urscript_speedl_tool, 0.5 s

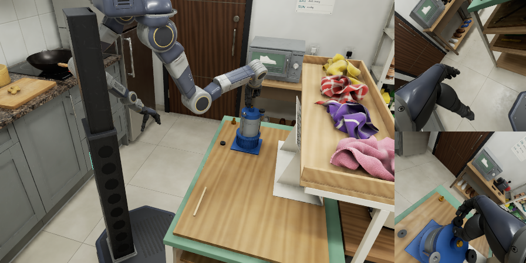R 258 624 1266, 1 100 0, 15 0 99, 28, tips 15 25 124, 24 68 126, 6 68 125, -10 40 64, -21 39 58. L -251 858 1422, 0 100 0, -72 0 -70, 96, tips 15 12 123, 21 -106 124, 4 -106 125, -13 -107 122, -28 -104 102. Base. Camera 1655, 1 53 85, 100 -2 0

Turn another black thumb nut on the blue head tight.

speedl(in_tool([-0.001, -0.001, -0.002, -0.01, 0.00, -1.47]), a=5) # right
rq_move(236) # right
set_thumb([0.000, 0.012, 0.000]) # right
set_index([0.000, -0.014, 0.000]) # right
set_middle([0.000, -0.010, 0.000]) # right
set_ring([0.000, 0.000, 0.002]) # right
set_little([0.000, 0.000, 0.000]) # right
speedl(in_tool([0.000, 0.000, 0.000, 0.00, 0.00, 0.00]), a=5) # left
rq_move(0) # left
set_thumb([0.000, 0.000, 0.000]) # left
set_index([0.000, 0.000, 0.000]) # left
set_middle([0.000, 0.000, 0.000]) # left
set_ring([0.000, 0.000, 0.000]) # left
set_little([0.000, 0.000, 0.000]) # left
set_base([0.000, 0.000, 0.000])
